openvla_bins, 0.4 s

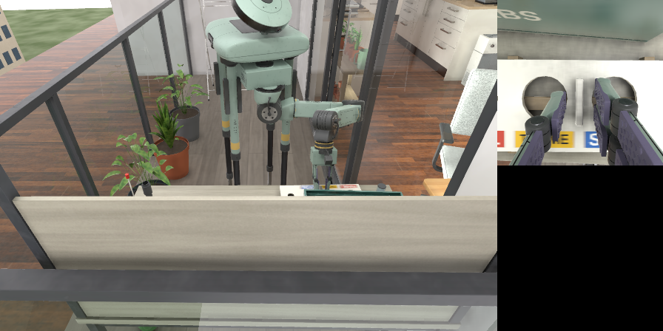R 268 78 1144, 3 95 32, -100 2 1, 27. Base. Camera 807, -3 -80 -59

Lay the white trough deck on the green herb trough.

128 132 130 128 128 128 57 128 128 128
